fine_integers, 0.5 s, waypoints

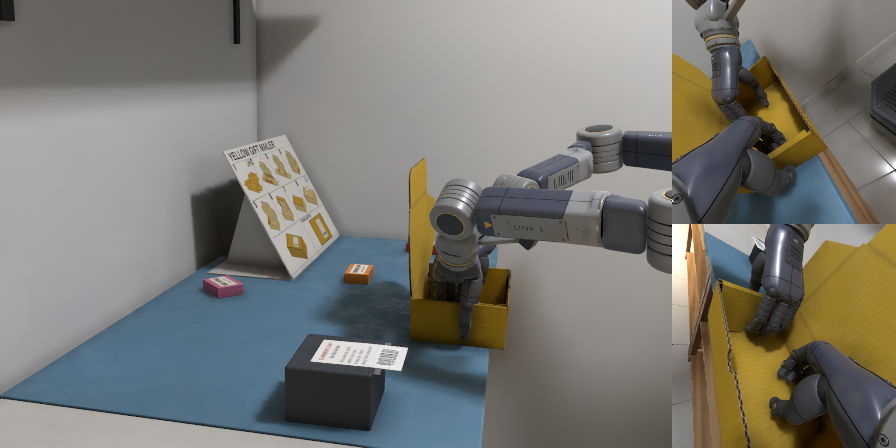R 608 -30 841, 9 9 -99, 72 68 13, 30, tips 15 25 125, 21 69 125, 4 69 125, -13 70 122, -28 72 109. L 597 110 847, 1 7 -100, 6 100 7, 28, tips 15 -37 123, 21 -79 125, 4 -80 125, -12 -80 121, -27 -81 109. Base. Camera 609 1221 1253, 18 -96 -21, -98 -18 1
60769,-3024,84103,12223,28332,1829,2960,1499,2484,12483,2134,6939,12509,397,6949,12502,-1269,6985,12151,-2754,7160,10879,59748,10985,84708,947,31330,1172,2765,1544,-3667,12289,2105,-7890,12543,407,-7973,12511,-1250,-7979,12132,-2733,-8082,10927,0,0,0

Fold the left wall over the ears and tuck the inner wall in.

60680,-3089,81753,12218,28306,1877,3437,1670,1927,12643,2136,6940,12507,398,6954,12499,-1290,6989,12135,-2784,7140,10864,59948,10941,84779,1008,31392,-1358,434,1829,-6639,10897,2073,-6367,12229,406,-6910,12275,-1253,-7221,12042,-2728,-7847,10923,0,5,4
